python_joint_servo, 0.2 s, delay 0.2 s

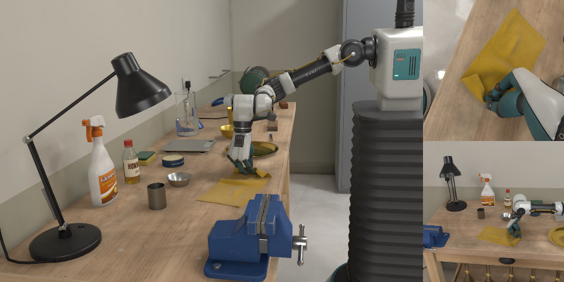R joints 1 66 95 64 -84 21, 358 -536 905, -46 13 -88, 85 -24 -48, 0, tips 13 39 125, 23 50 125, 6 53 125, -10 42 57, -22 41 52. Torso joints 369. Camera 1642 -343 1362, -94 -24 -26, -23 97 -6
arm.servo_j([0.018, 1.160, 1.665, 1.110, -1.465, 0.363])
arm.gripper.move(0.000)
arm.move_thumb(0.013, 0.039, 0.125)
arm.move_index(0.023, 0.050, 0.125)
arm.move_middle(0.006, 0.053, 0.125)
arm.move_ring(-0.010, 0.042, 0.057)
arm.move_little(-0.022, 0.041, 0.052)
torso.move(0.369)

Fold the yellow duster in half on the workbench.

arm.gripper.move(0.019)
arm.move_thumb(0.015, 0.030, 0.124)
arm.move_index(0.024, 0.064, 0.125)
arm.move_middle(0.006, 0.063, 0.125)
arm.move_ring(-0.010, 0.041, 0.063)
arm.move_little(-0.021, 0.039, 0.056)
